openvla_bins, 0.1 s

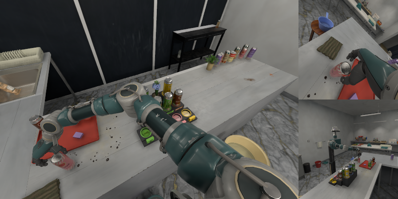R -440 270 536, 0 69 72, -84 39 -37, 65, tips 15 7 124, 24 87 126, 6 87 125, -10 40 66, -22 39 60. Base. Head -28 46. Camera 716, 0 -69 -72

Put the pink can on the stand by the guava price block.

128 133 132 128 128 128 138 128 133 128 128 123 128 128 124 128 128 128 128 128 128 128 128 128 128 128 128
